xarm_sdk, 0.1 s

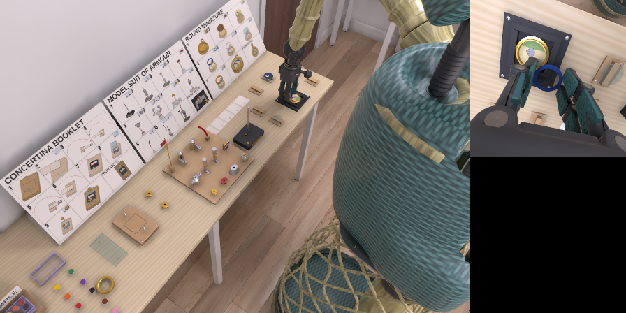R 645 -354 63, 1 1 -100, -12 99 0, 41. Camera -70 739 1324, 41 -44 -80, -73 -68 0
arm.set_servo_cartesian([644.7, -354.2, 63.0, 179.7, 0.5, -173.0])
arm.set_gripper_position(313)

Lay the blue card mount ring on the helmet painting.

arm.set_servo_cartesian([634.2, -378.4, 54.6, 179.9, 0.4, -173.0])
arm.set_gripper_position(289)
